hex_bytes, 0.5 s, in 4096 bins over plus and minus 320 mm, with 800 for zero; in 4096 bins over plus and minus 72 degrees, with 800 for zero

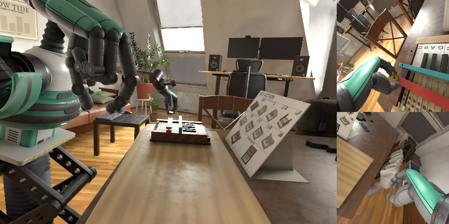R -87 49 290, 1 100 0, 99 -1 -14, 22, tips 15 28 124, 24 65 125, 6 65 125, -10 40 66, -22 39 59. L 28 242 1199, 2 100 2, -69 3 -73, 21, tips 15 -27 125, 23 -64 126, 6 -63 125, -10 -42 56, -22 -41 51. Base. Camera 352, 1 20 98, 100 -5 0

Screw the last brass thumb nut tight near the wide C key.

800800800800800800C538008008008008008008008008008008008008008008007F680082E7F380E800F06800800800800800800800800800800800800800800800800800800
